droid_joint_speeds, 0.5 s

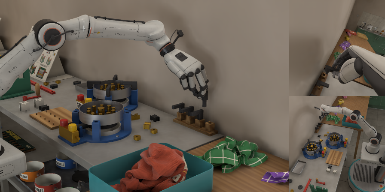R joints 17 46 54 -62 70 80, 812 -360 984, 32 -9 -94, -9 -99 7, 8, tips 21 50 176, 34 79 178, 9 80 177, -14 60 80, -31 60 73. Torso joints 437. Base. Camera -455 -1437 1513, 64 70 -31, 74 -68 -1

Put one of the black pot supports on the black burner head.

[-0.29, -0.36, 0.56, -0.30, 0.54, 0.58, 1.00, 0.000, 0.000, 0.000, 0.000, 0.000, 0.000, 0.000, 0.000, 0.000, 0.000, 0.000, 0.000, 0.000, 0.000, 0.000, 0.000, 0.000, 0.000, 0.000]
